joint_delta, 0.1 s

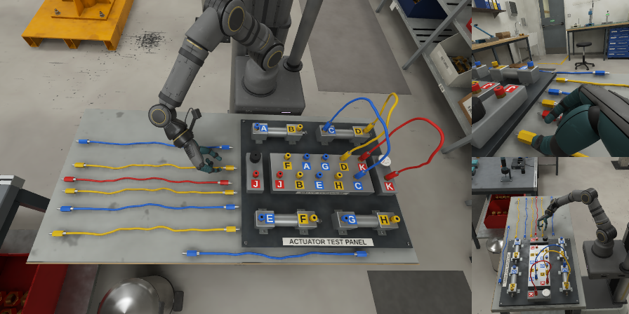R joints 55 37 12 94 58 70 -60, 470 -157 860, -3 79 -62, 100 3 0, 12, tips 13 22 104, 12 57 105, 5 36 63. Torso joints 429. Base. Camera 754 -136 1482, -44 5 -89, 0 100 5

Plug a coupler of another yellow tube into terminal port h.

R498497506527513478482501t500500500i500500500m500500500 B500500500
